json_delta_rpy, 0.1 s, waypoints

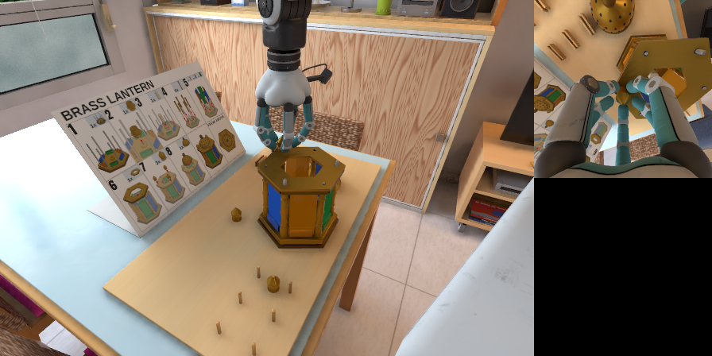R 558 -55 187, 0 0 -100, -40 92 0, 30, tips 0 -23 147, 22 -7 146, 13 19 147, -13 19 146, -22 -7 147. Camera 146 329 488, 63 -52 -58, -64 -77 -1

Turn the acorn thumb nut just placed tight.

{"arm": {"position": {"x": -0.4, "y": -0.3, "z": 0.0}, "rotation": {"roll": 0.0, "pitch": 0.1, "yaw": 26.5}, "grip": 0.17, "thumb": {"thumb_x": 0.0, "thumb_y": 3.0, "thumb_z": 0.0}, "index": {"index_x": -2.0, "index_y": 1.0, "index_z": 0.0}, "middle": {"middle_x": -1.0, "middle_y": -3.0, "middle_z": 0.0}, "ring": {"ring_x": 1.0, "ring_y": -2.0, "ring_z": 0.0}, "little": {"little_x": 3.0, "little_y": 1.0, "little_z": 0.0}}}
